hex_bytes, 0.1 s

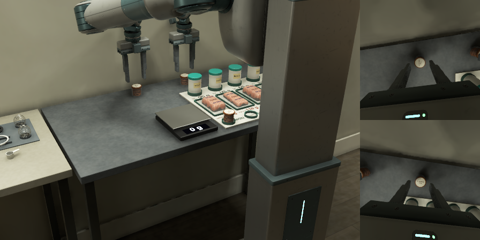R 12 677 1788, 0 100 0, 88 0 48, 64. L -197 678 1675, 1 100 0, 88 -1 48, 64. Base. Camera 761, -1 47 88, 100 1 0

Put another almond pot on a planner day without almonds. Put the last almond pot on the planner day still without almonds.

8018018AC8008008007F27F57FF8B48008008007F4800800800
